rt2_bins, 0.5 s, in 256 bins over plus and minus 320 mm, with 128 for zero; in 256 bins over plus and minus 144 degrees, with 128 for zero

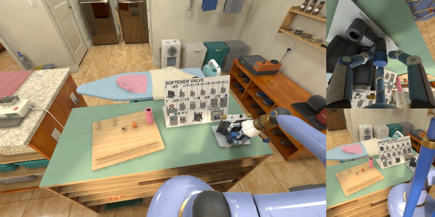R 402 -310 85, 29 29 -91, -29 94 20, 42, tips 0 -29 146, 25 14 146, -25 14 146. Base. Camera 19 140 751, 69 -9 -72, -13 -99 0

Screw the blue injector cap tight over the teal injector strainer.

0 128 128 128 128 128 155 180 128 128 128 128 128 128 128 128 128 128 128 128
